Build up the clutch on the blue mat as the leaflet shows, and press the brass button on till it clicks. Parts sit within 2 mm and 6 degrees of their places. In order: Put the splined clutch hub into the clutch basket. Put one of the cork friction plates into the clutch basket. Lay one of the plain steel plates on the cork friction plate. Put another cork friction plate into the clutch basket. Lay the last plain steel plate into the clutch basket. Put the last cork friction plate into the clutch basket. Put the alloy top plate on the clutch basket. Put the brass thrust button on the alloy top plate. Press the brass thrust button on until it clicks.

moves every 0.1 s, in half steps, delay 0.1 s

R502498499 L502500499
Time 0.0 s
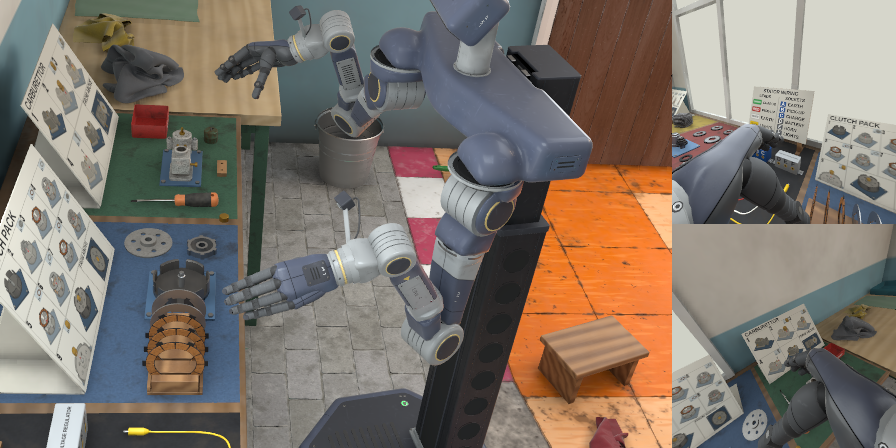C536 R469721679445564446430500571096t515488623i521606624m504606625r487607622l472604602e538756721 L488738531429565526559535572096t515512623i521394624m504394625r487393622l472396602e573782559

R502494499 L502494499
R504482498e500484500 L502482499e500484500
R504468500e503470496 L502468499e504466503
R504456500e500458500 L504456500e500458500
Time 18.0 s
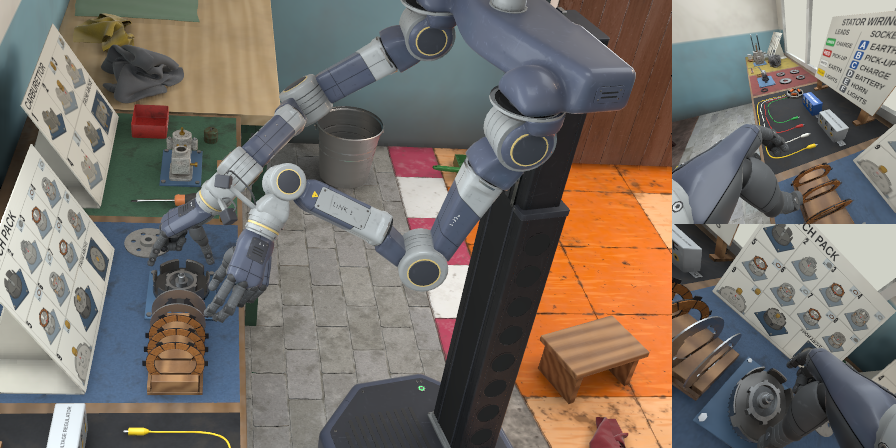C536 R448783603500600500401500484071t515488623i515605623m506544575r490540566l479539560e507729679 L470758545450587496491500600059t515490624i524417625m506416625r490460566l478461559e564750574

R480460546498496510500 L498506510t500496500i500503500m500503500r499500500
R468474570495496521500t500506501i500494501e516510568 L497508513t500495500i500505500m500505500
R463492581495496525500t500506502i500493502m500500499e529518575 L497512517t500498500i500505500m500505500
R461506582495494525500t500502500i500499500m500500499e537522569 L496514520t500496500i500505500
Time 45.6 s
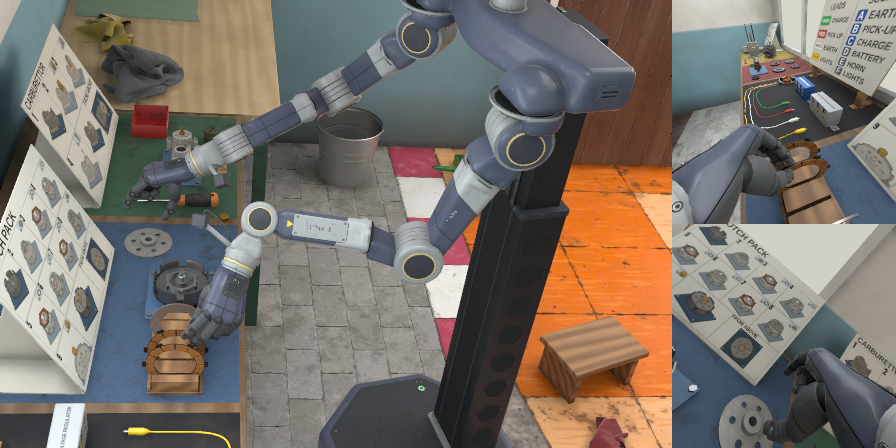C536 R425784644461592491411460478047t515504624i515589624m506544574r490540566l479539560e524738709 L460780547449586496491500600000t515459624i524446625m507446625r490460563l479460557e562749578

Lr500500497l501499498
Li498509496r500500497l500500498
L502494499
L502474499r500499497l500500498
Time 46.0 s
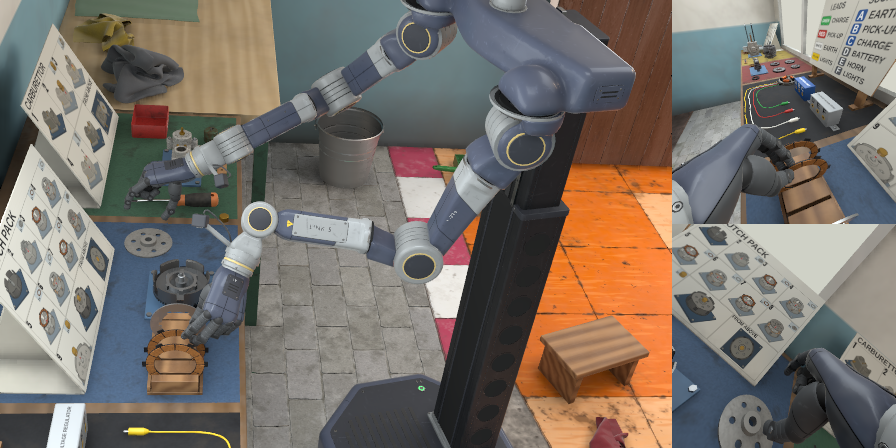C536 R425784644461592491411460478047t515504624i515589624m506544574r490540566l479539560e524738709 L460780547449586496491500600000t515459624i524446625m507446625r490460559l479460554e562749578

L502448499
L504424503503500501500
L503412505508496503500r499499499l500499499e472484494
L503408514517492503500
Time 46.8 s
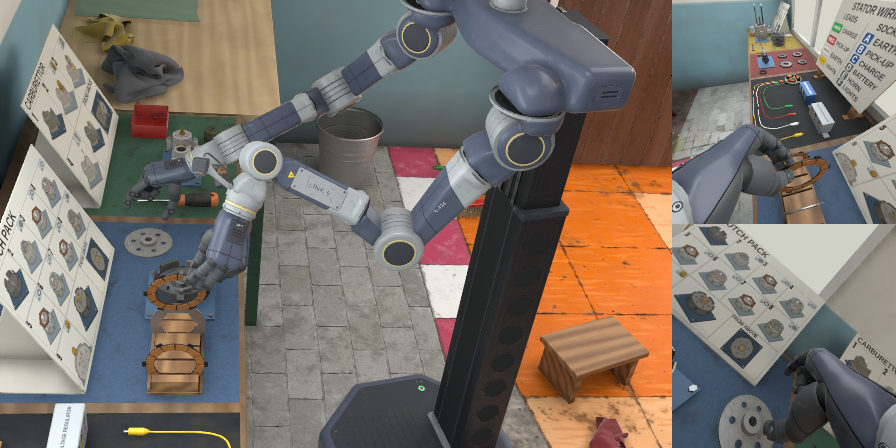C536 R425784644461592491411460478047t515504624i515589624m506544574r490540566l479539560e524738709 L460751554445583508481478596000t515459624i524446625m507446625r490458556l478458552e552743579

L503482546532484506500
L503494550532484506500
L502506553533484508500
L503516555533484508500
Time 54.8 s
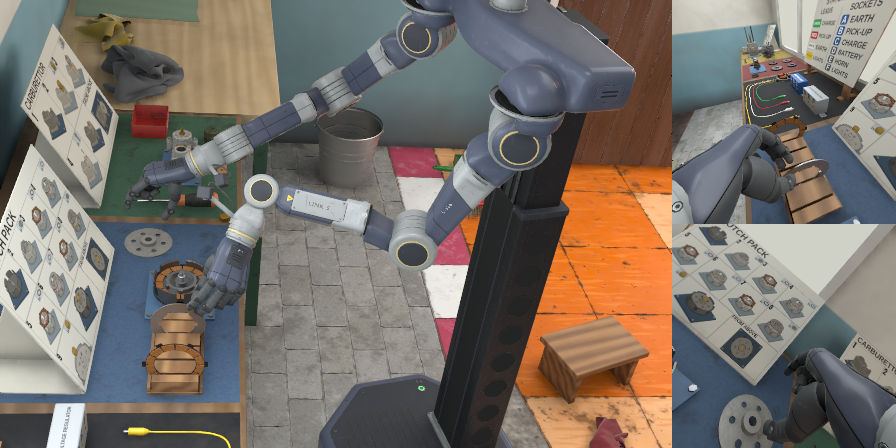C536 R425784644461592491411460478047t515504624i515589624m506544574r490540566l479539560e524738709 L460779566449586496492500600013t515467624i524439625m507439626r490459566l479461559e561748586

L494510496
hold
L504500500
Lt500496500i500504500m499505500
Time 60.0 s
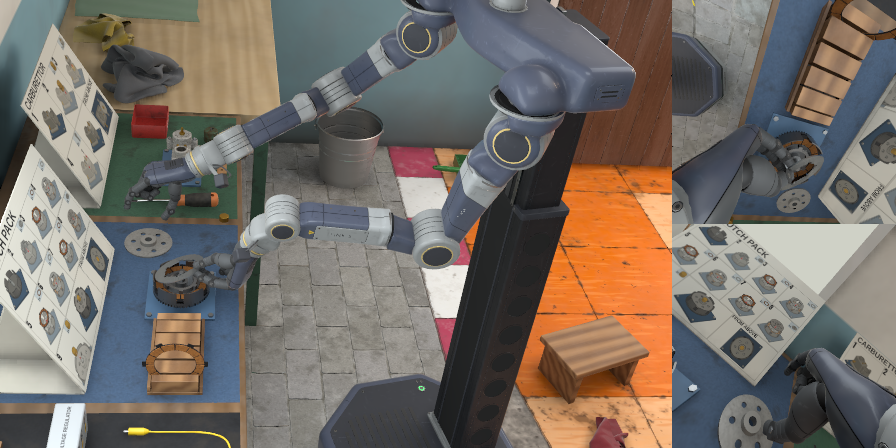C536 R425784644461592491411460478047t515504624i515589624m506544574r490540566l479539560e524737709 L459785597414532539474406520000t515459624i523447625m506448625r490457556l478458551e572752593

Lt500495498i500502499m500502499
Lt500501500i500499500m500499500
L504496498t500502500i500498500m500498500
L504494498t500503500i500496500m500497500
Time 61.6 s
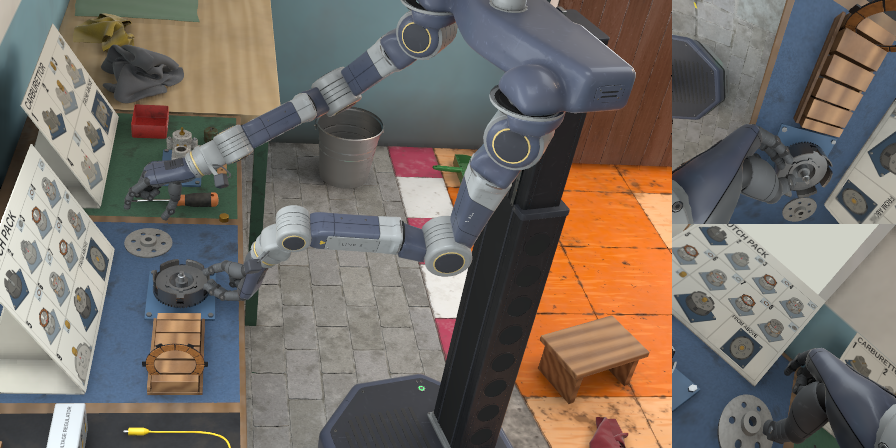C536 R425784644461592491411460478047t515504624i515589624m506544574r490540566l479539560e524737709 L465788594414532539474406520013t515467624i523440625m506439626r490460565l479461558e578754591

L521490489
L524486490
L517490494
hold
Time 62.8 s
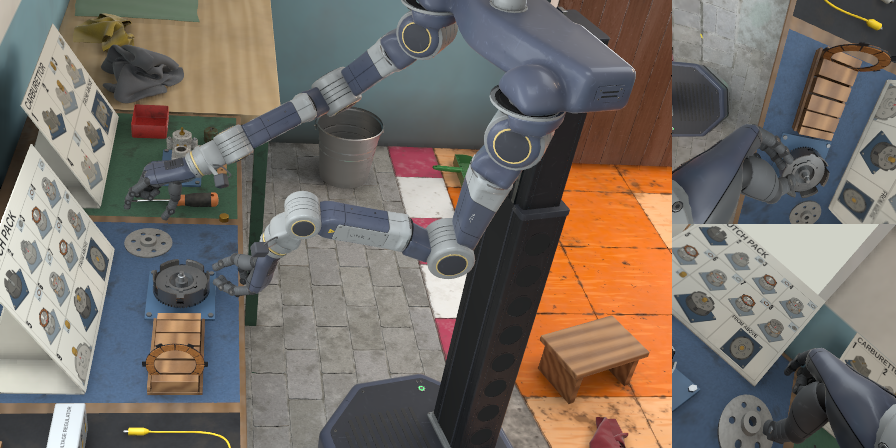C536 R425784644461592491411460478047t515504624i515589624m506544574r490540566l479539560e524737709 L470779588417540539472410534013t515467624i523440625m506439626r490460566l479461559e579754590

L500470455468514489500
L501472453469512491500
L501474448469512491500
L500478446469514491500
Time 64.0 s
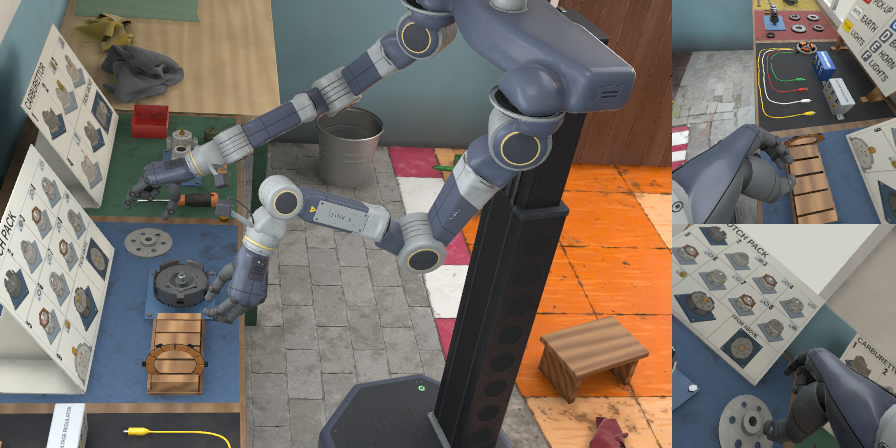C536 R425784644461592491411460478047t515504624i515589624m506544574r490540566l479539560e524738709 L469769552441579517479464591013t515467624i523440625m506439626r490460566l479461559e564750586

L492504457467514492500
L490510462469514491500
L488514468471512492500
L487520473477510494500
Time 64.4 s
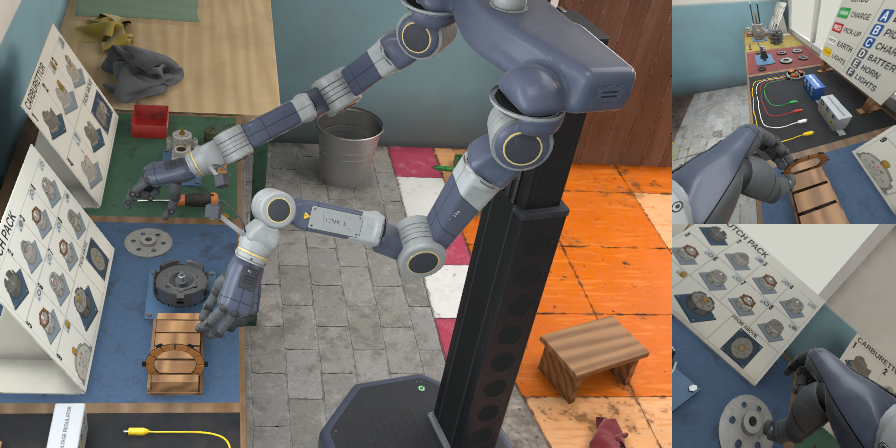C536 R425784644461592491411460478047t515504624i515589624m506544574r490540566l479539560e524738709 L466771543448585503487489599013t515467624i523440625m506439626r490460566l479461559e563749583

L487524482482508496500
L493516490
hold
hold
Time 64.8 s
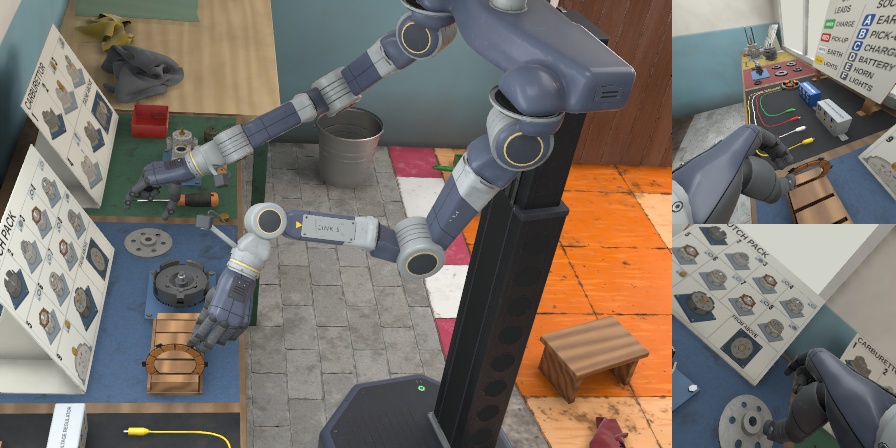C536 R425784644461592491411460478047t515504624i515589624m506544574r490540566l479539560e524738709 L464775539451587496492499600013t515467624i523440625m506439626r490460566l479461559e563749582

hold
L498510496499498503500
L494522492497498504500
L492526493
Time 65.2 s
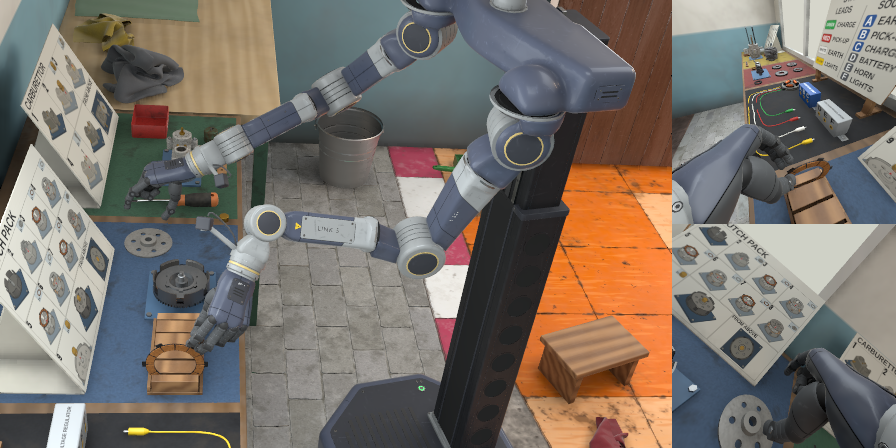C536 R425784644461592491411460478047t515504624i515589624m506544574r490540566l479539560e524738709 L463777539450586496491500600013t515467624i523440625m506439626r490460566l479461559e563749582

L490522498
L494510501
L500502500
hold
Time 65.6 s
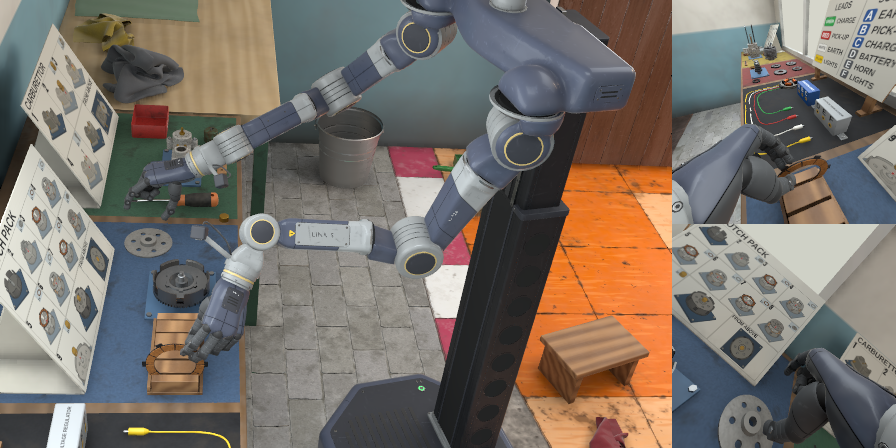C536 R425784644461592491411460478047t515504624i515589624m506544574r490540566l479539560e524738709 L461780538449586495491501600013t515467624i523440625m506439626r490460566l479461559e562749582

Lt500495500i500504500m500505500
hold
Lt500495500i500505500m500506500
Lt500495500i500505500m500506500
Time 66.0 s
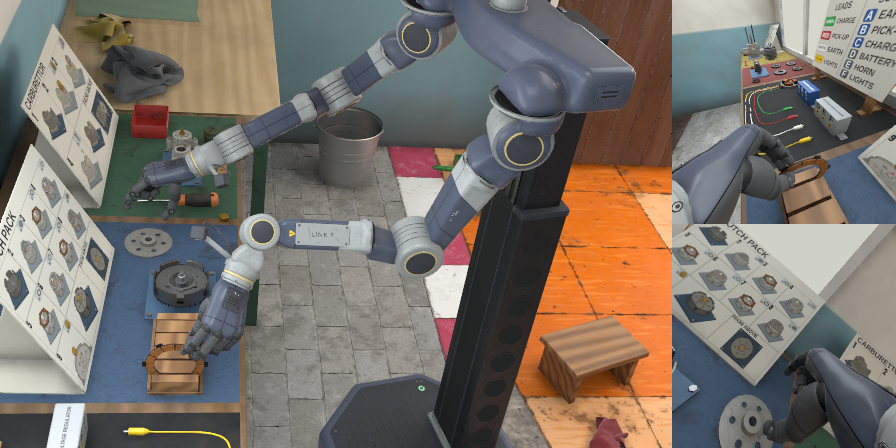C536 R425784644461592491411460478047t515504624i515589624m506544574r490540566l479539560e525738709 L461780538449586495491500600005t515463624i523443625m506443626r490460566l479461559e562749582

Lt500496500i500505500m500506500
Lt500500499i500505500m500501499
Lt501492497i499502498m500504497r500500499
Lt502484494i498505497m499506496r500500497l500500498
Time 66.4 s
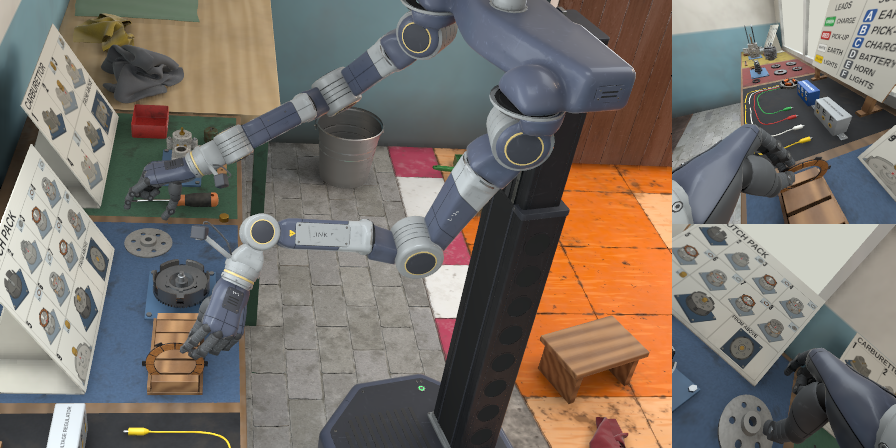C536 R425784644461592491411460478047t515504624i515589624m506544574r490540566l479539560e524738709 L461780538449586495491501600001t515463625i524447626m506447626r490460566l479461559e562749582

Lt503477491i498507496m499509495
Lt502480492r500500497l501500497
Lr500500497
Ll501499498
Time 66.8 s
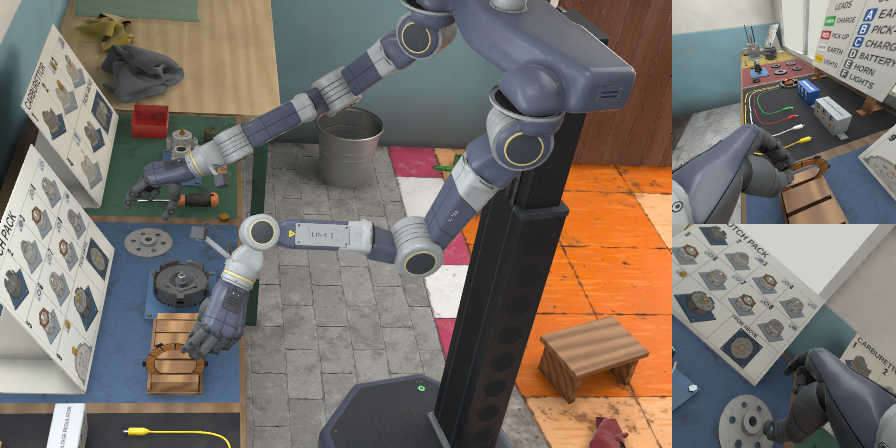C536 R425784644461592491411460478047t515504624i515589624m506544574r490540566l479539560e524738709 L461781538450586495491500600000t515460624i524446625m506447625r490460563l479461557e562749582

Lr500500497l500500498
hold
Lr500499497l500500498
L504486498
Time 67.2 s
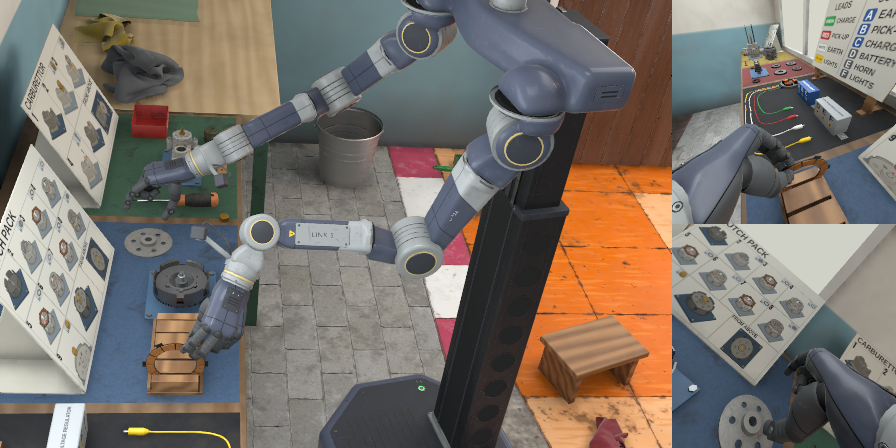C536 R425784644461592491411460478047t515504624i515589624m506544574r490540566l479539560e524738709 L461780538450586495491501600000t515460624i524446625m506447625r490460560l479460554e562749582

L504462498r500499497l500499498
L503446505505498502500
L501442515513494504500
L501452524523490506500i498509497r500499499l500499499
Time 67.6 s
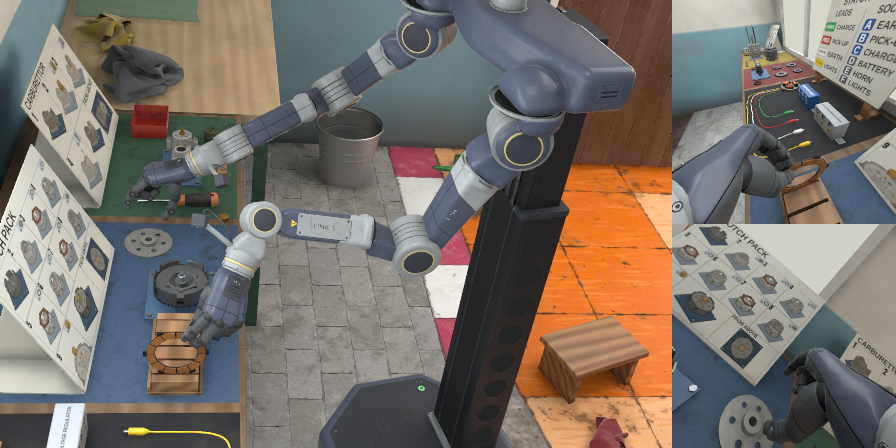C536 R425784644461592491411460478047t515504624i515589624m506544574r490540566l479539560e525738709 L461772539449586497490497599000t515460624i524446625m506447625r490459557l478459552e561748582

L503468532530486505500
L503478537530486507500
L504484543531486509500
L502488548533484508500
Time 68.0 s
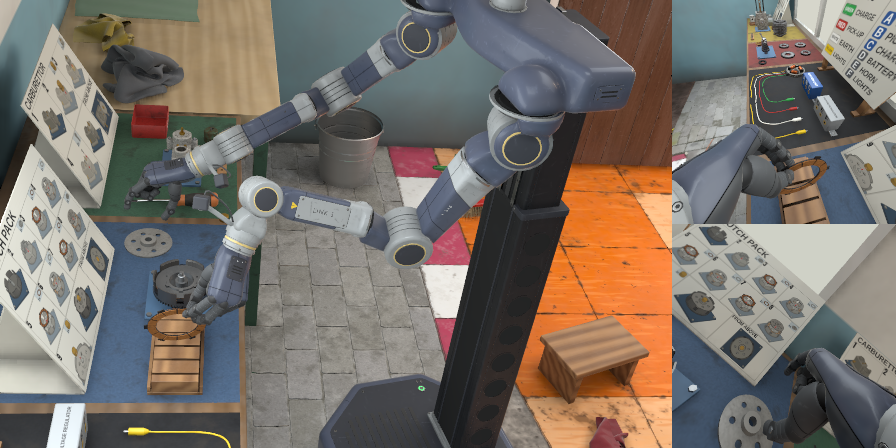C536 R425784644461592491411460478047t515504624i515589624m506544574r490540566l479539560e524738709 L461765547444582510481475595000t515460624i524446625m506447625r490458556l478459551e557746584

L502492553532486506500
L503496555530486507500
L503498559531486509500
L502502562533486508500
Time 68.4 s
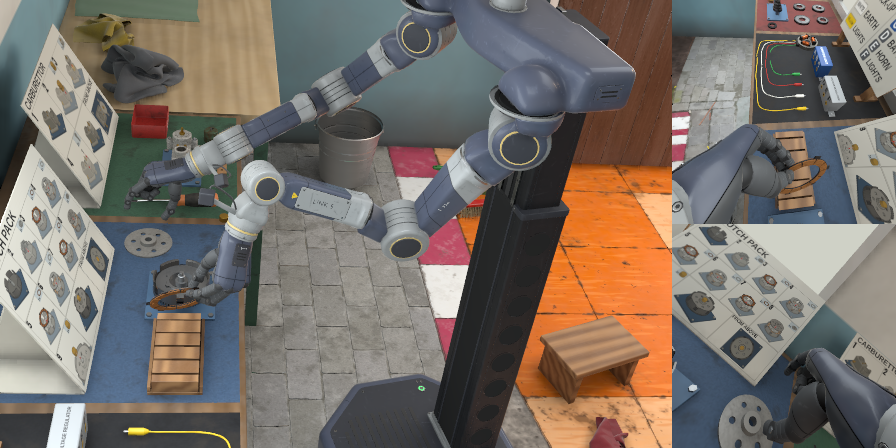C536 R425784644461592491411460478047t515504624i515589624m506544574r490540566l479539560e525738709 L461764560437575522472452583000t515460624i524446625m506447625r490458556l478459551e555744588

L502504562533486508500
L502506562532486506500
L504512561532486506500
L503514559533486508500
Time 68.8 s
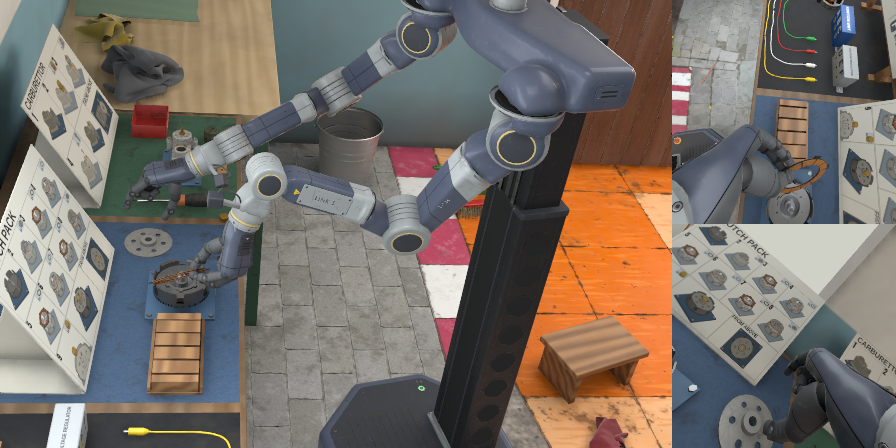C536 R425784644461592491411460478047t515504624i515589624m506544574r490540566l479539560e524738709 L460765574430564532467431565000t515460624i524446625m506447625r490458556l478459551e557745593

L504516556531486509500
L504518552531486509500
L504520547533486508500
L503524546532486506500
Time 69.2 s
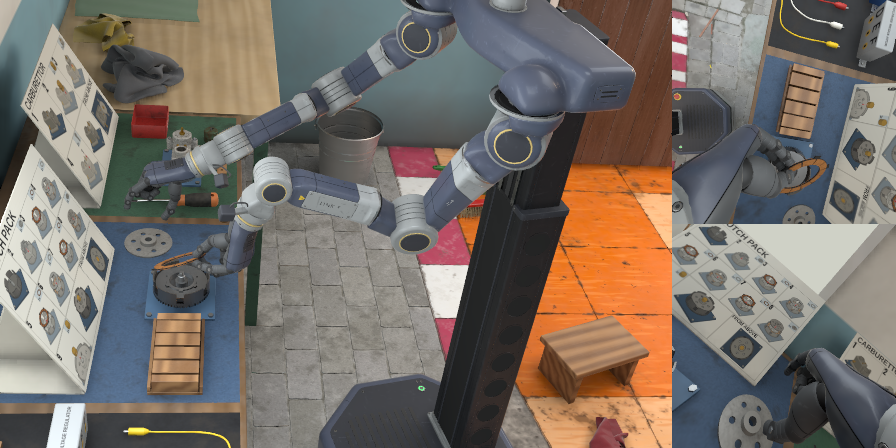C536 R425784644461592491411460478047t515504624i515589624m506544574r490540566l479539560e524738709 L460769587422550538466416542000t515460624i524446625m506447625r490458556l478459551e561746596

L503530541530486507500
L503532532529488508500
L504536522523490506500
L504528512513494503500
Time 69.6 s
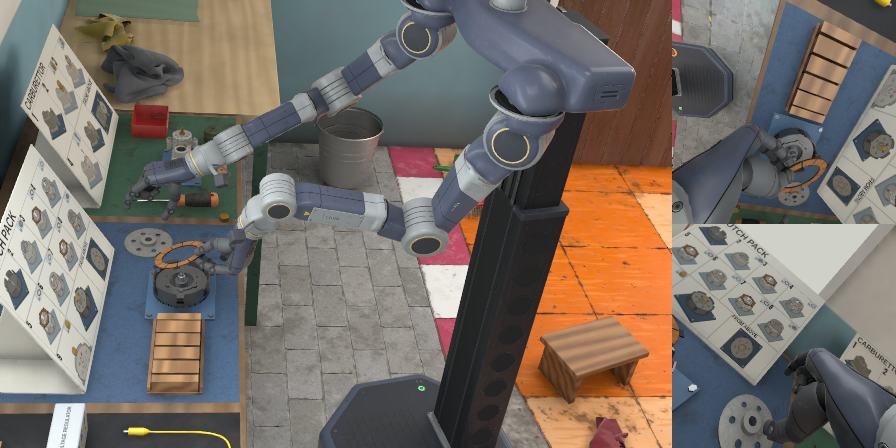C536 R425784644461592491411460478047t515504624i515589624m506544574r490540566l479539560e524737709 L459775596416537539468407519000t515460624i524446625m506447625r490458556l478459551e567749598

L504512503505498502500
hold
hold
hold
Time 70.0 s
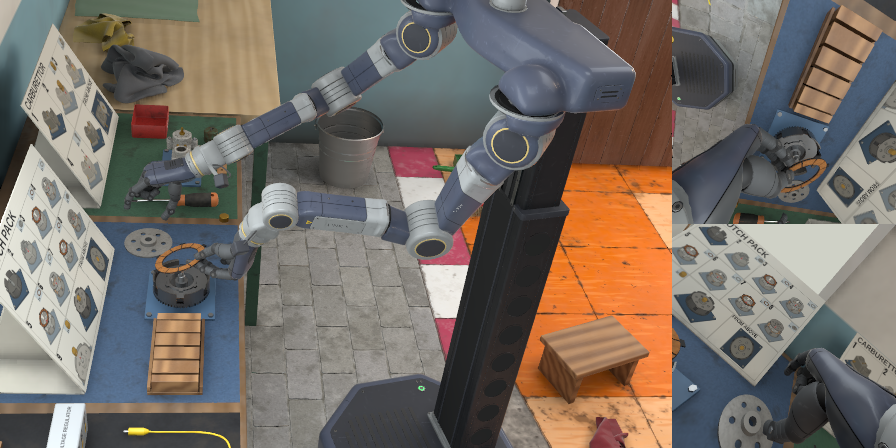C536 R425784644461592491411460478047t515504624i515589624m506544574r490540566l479539560e524737709 L459778597415535539468406514000t515460624i524446625m506447625r490458556l478459551e569750597

L502508499496500502500
L502518499495502503500
L504522500495502503500
L504520498i498510496m499508497r499499499
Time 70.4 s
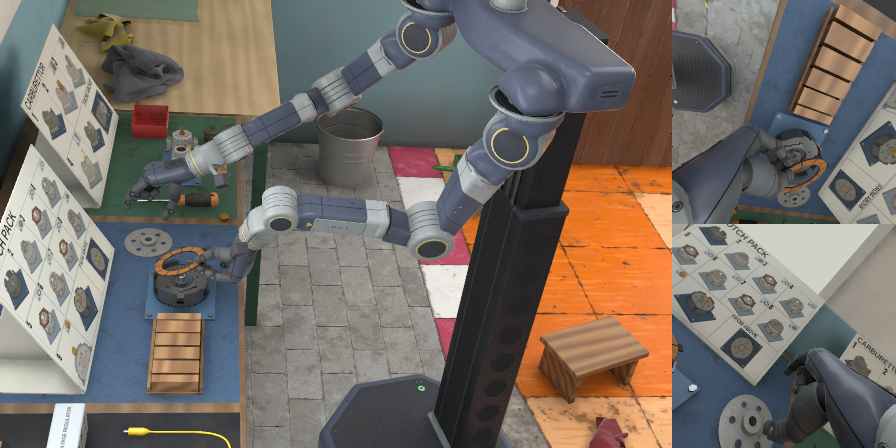C536 R425784644461592491411460478047t515504624i515589624m506544574r490540566l479539560e524737709 L459781597415535539469406517000t515460624i524446625m506447625r490458556l478459551e570750597

L504518498
L504516498
L504516498
L502514499t501486495i498507497m500507497
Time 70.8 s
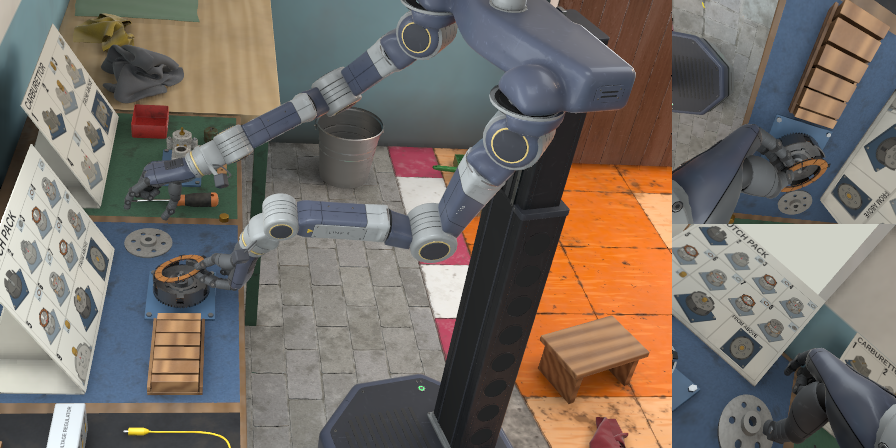C536 R425784644461592491411460478047t515504624i515589624m506544574r490540566l479539560e524737709 L459785597415535538470406518000t515460624i524447625m505447626r490457556l478458551e571751596

Lt500495499i499502499m500502499
Lt500501500i500499500m500499500
L504494498t500502500i500498500m500498500
L504494498t500503499i500497500m500496500
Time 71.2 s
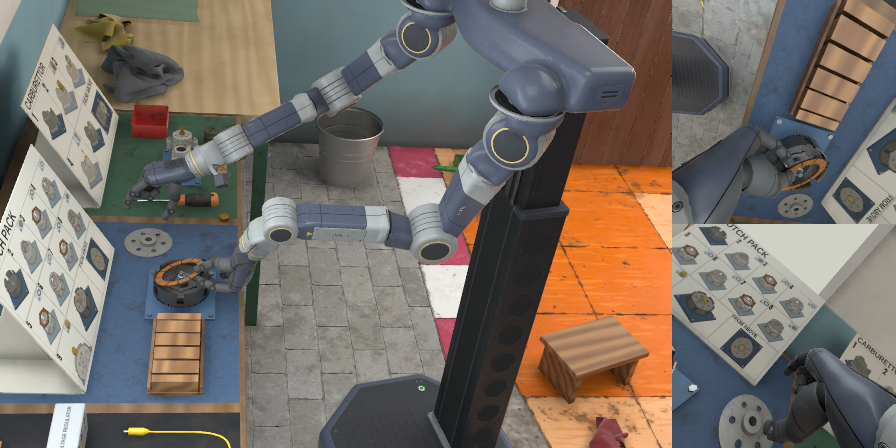C536 R425784644461592491411460478047t515504624i515589624m506544574r490540566l479539560e524737709 L459787597415535538470406518001t515462625i524446625m506446626r489457556l478458551e571751596

L504496498t500504500i500496500m500496500
L505498497t500504500i500495500m500494500r500502504l500501502
L507500496r500501504l501502505
L507502496m501498499r500502507l500501504
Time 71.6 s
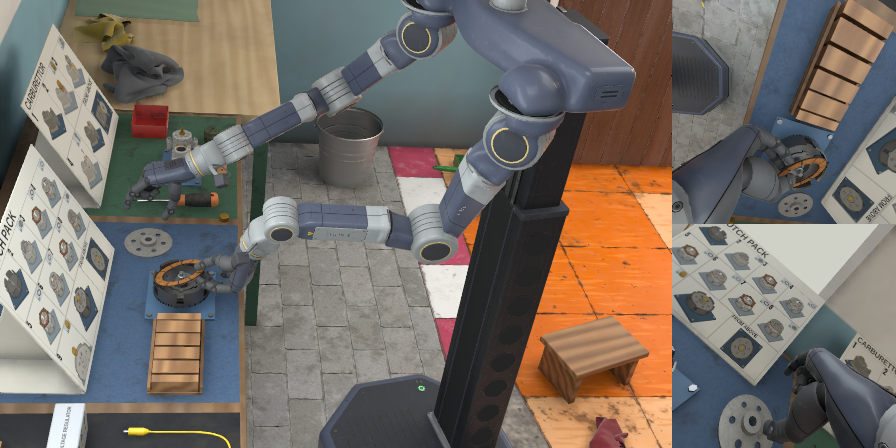C536 R425784644461592491411460478047t515504624i515589624m506544574r490540566l479539560e524737709 L460786596415535538470406518011t515466624i524441625m506440626r490459558l478459552e571751596

L511504495
L513506494r500500504l501501503
L515506495r500500502
L513504496r500500502l501501503
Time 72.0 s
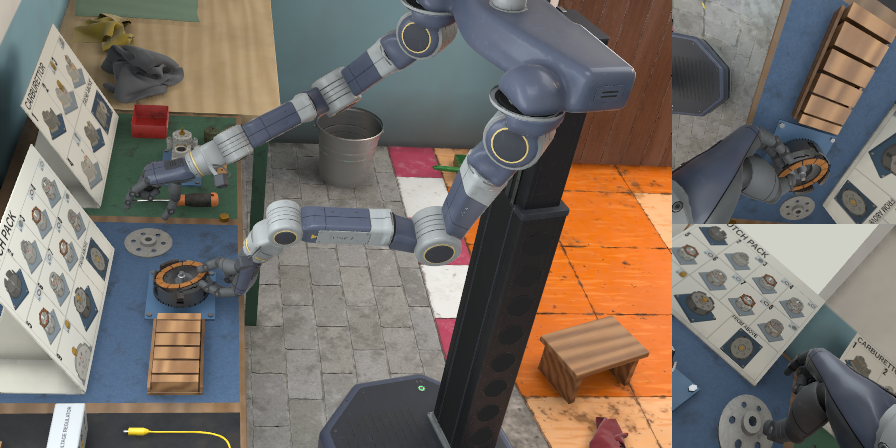C536 R425784644461592491411460478047t515504624i515589624m506544574r490540566l479539560e524737709 L462787596415535538470406518013t515467624i524439625m507439625r490459564l478461557e573752595

L513502494r500500502
L514502493
L518500491l500500501
L520496490
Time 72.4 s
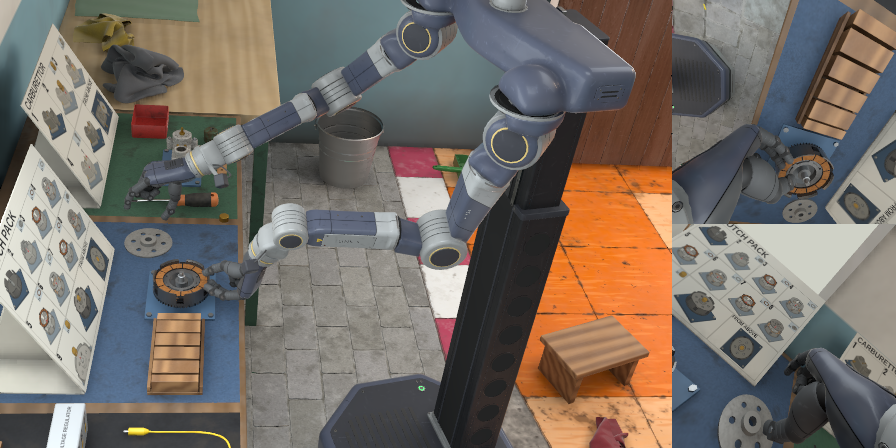C536 R425784644461592491411460478047t515504624i515589624m506544574r490540566l479539560e524737709 L465788594414535538470406518013t515467624i524439625m507439625r490459566l479461559e576753594

L524490490
L524486490
L516488492
hold
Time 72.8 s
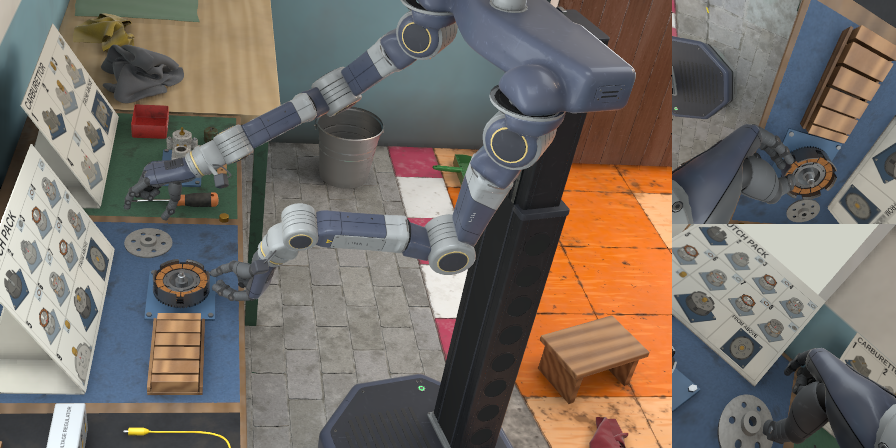C536 R425784644461592491411460478047t515504624i515589624m506544574r490540566l479539560e524737709 L469786592414535538470406518013t515467624i524439625m507439625r490459566l478461559e580754593

hold
hold
hold
R502490499501500497500t500501498i500497496 L504478496494506501500
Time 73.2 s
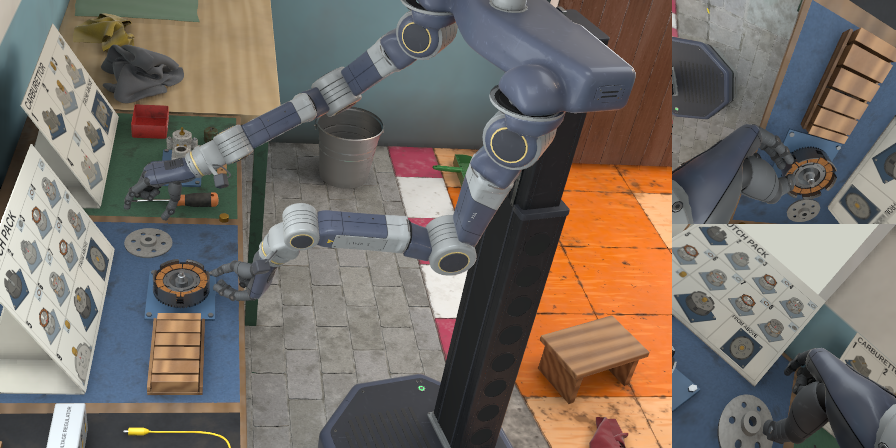C536 R425784644461592491411460478047t515504624i515589624m506544574r490540566l479539560e524737709 L469786592415535538470406518013t515467624i524439625m507439625r490459566l478461559e580754592

R502486499503500492500t500504498i500497500 L505458493487512502500
R502492499503498487500t500509500i500492500m500500498r500500498l500500498 L508454489482518504500
R499502498504498485500t500501497i500496492m500500501r500500501l501500500 L512458487478524504500
R499512498504500482500t500501493i500498492m500500501r500500501 L515462486475526504500
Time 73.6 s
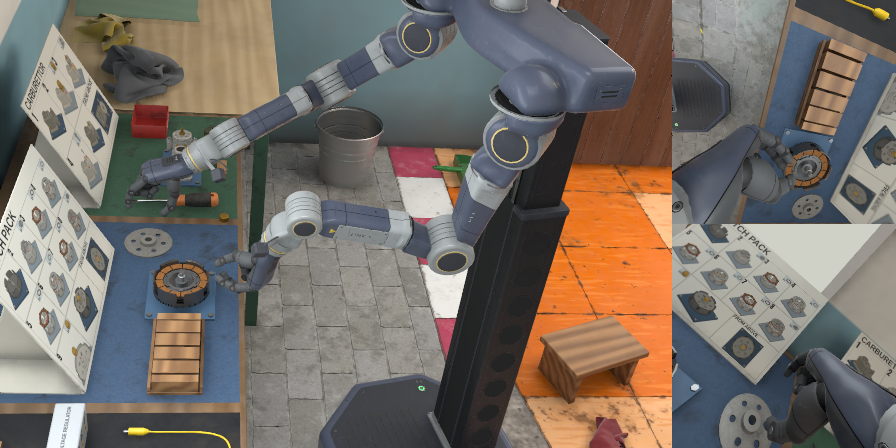C536 R425783644468594492409467476039t515510623i515584623m506544573r490540565l478539559e521734711 L470778591418538544474408531013t515467624i524439625m507439625r490459566l478461559e579754592

R501520497506498481500t500501489i500501492m500500501r500500501l500500501 L514462484476524505500
R500530500506498481500t499503491i500498492e463468489 L515464481476524505500
R500536500505498479500t500504492i501496493 L519466479473524505500
R499540498505498479500t501506493i501496494 L521466479473526505500
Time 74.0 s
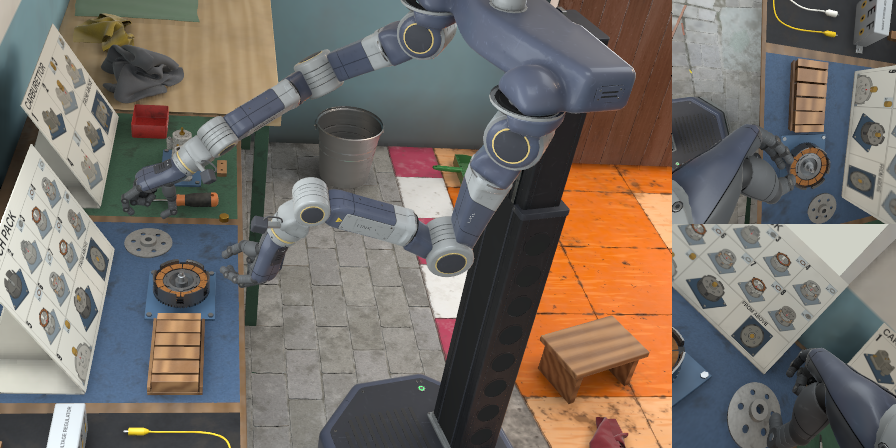C536 R425789644482598496405482474035t515512612i515580611m506544574r490540566l478539560e513727709 L474770587426544551485416552013t515467624i524439625m507439625r490459566l478461559e579754591

R499540498504498482500t500502499i500499500 L521466479476526505500
R502538499504500485500t500506499i500495499m500500498r500500498l501500498 L520468477476524505500
R502534499504500487500t500501500i500499500m500500499r500500499l501500500 L521470476476524505500
R502528499504500489500t501506498i501494498m500500498r500500498l500500499 L524470477476524505500
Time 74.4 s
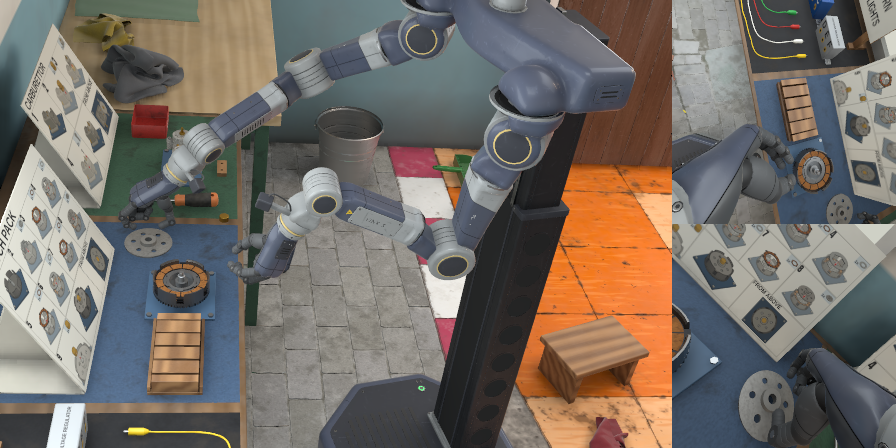C536 R425798644496600499404496473028t516517609i516576608m506544573r490540565l479539559e508724703 L478763583435553555500428569013t515467624i524439625m507439625r490459566l478461559e579755589

R502520499502500495500t500499498i500501499m500500501r500500501l500500501 L524472477475526504500
R502510499t500499499i500501500 L523472475475526504500
R502502499500500500500 L523472475476524505500
L524474477476524505500
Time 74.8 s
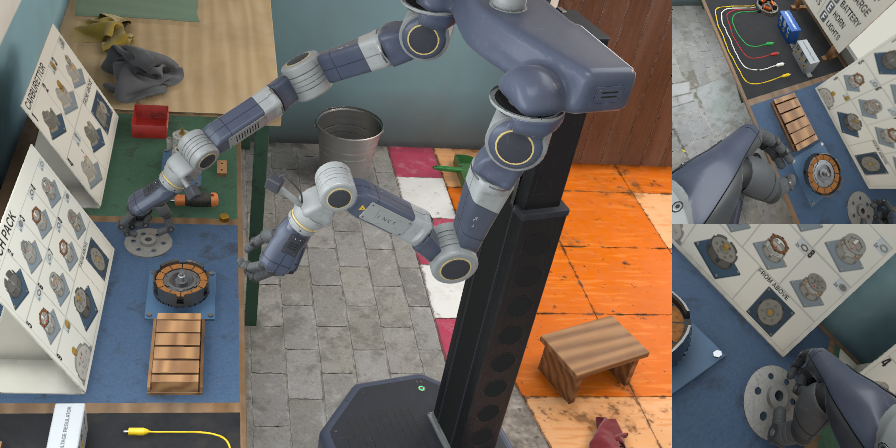C536 R424802644500600500404500473027t516518607i516576607m506544574r490540566l479539559e506724699 L484758577444561556517443580013t515467624i524439625m507439625r490459566l478461559e580755588

L524474477475524504500
L524476477481520503500
L522478478487514502500
L515486486492506502500
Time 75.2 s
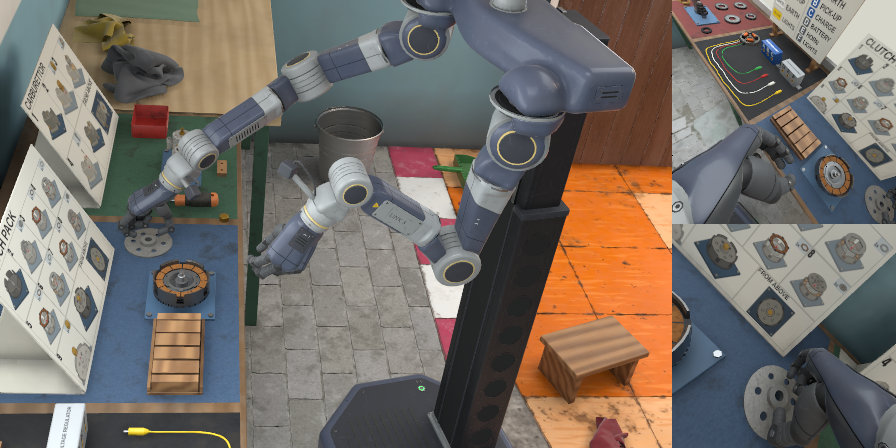C536 R424802644500600500404500473028t516517607i516576608m506544574r490540566l479539560e506724699 L489753572451569554532457584013t515467624i524439625m507439625r490459566l478461559e581755586

hold
hold
hold
hold
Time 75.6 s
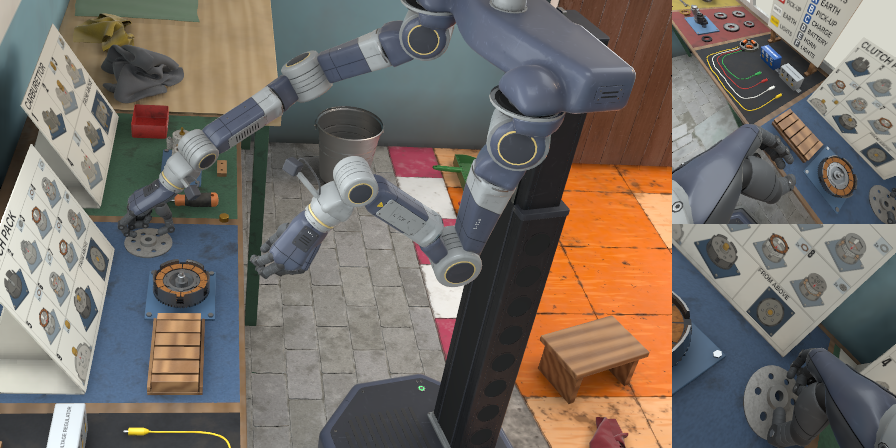C536 R424802644500600500404500473028t516517607i516576608m506544574r490540566l479539560e506724699 L490751571452570553533459585013t515467624i524439625m507439625r490459566l478461559e581756586

hold
R503502501
R504506503
R504508503
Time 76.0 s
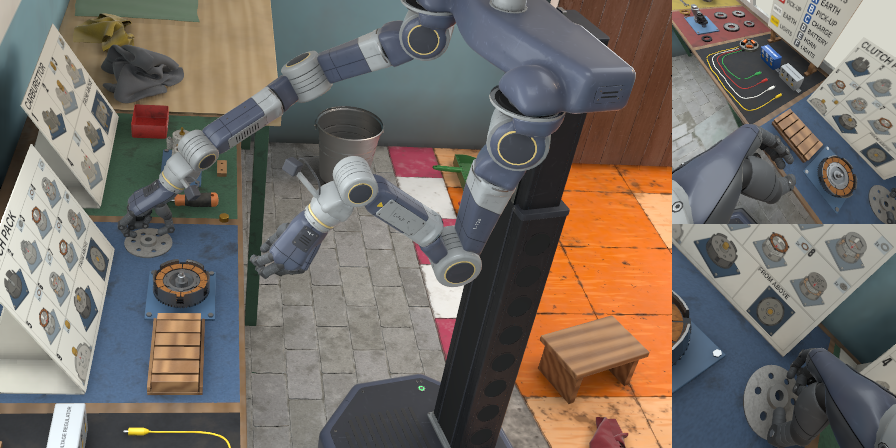C536 R424803644500600500404500473028t516517607i516576608m506544574r490540566l479539560e506724699 L490751571452570553533459585013t515467624i524439625m507439625r490459566l478461559e581756586

R504508503
R503508501
R503508501
R503508501
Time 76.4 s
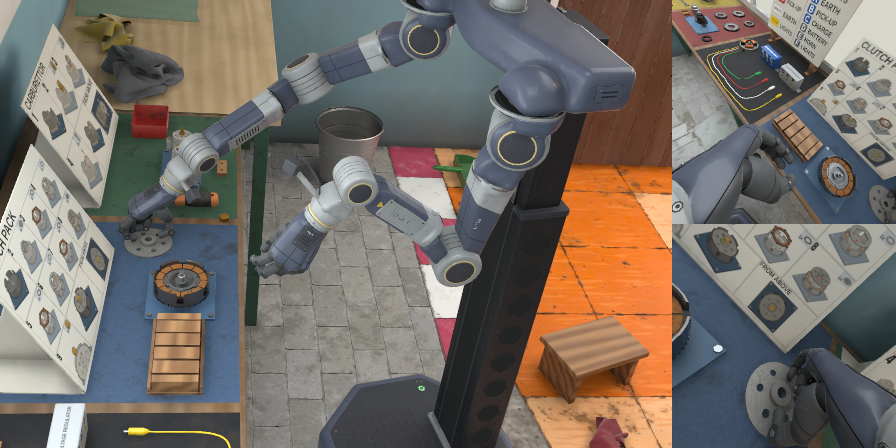C536 R424805645500600500404500473028t516517607i516576608m506544574r490540566l479539560e507725698 L490751571452570553533459585013t515467624i524439625m507439625r490459566l478461559e581756586

R503508501
R504508498
R504510498
R504510500500498500500
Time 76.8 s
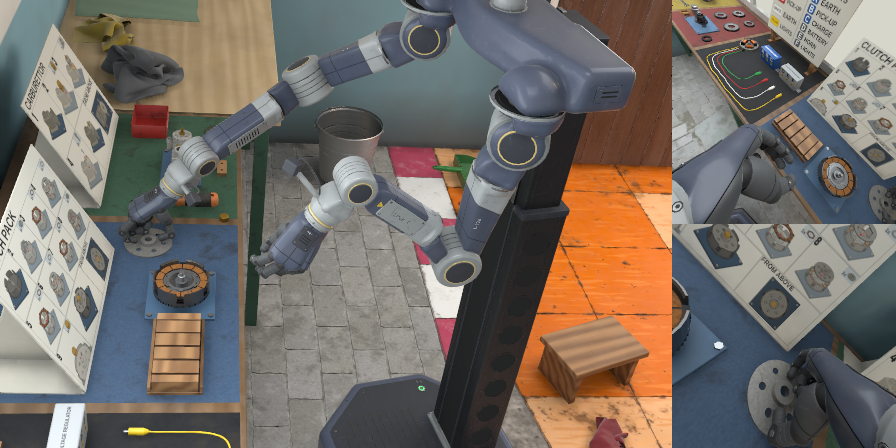C536 R424807645500600500404500473027t516517607i516576607m506544574r490540566l479539560e507726697 L490751571452570553533459585013t515467624i524439625m507439625r490459566l478461559e581756586

R503498501500500500500
R503498501
hold
hold
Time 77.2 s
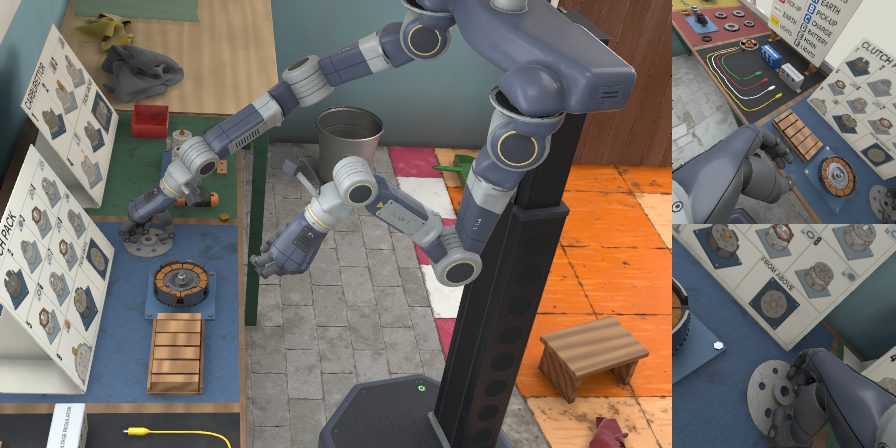C536 R424807645500600500404500473027t516517607i516576607m506544574r490540566l479539560e507726697 L490752571452570553533459585013t515467624i524439625m507439625r490459566l478461559e581756586

hold
hold
Rt501506500i500495501
R504498500500498500500i500495500
